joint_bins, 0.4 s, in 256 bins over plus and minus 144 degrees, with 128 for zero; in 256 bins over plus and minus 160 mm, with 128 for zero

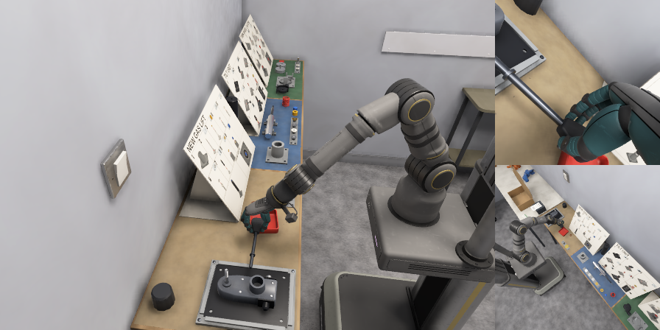R joints -22 25 -1 109 -50 18 68, 528 150 54, 0 -1 -100, 100 -3 0, 19, tips 13 22 105, 21 52 105, 6 57 105. Torso joints 450. Base. Camera 463 838 807, 10 -79 -61, -99 -14 1

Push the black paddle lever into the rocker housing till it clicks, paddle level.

125 130 126 128 125 127 132 14 128 128 128 128 128 128 128 128 128 128 128 128 128
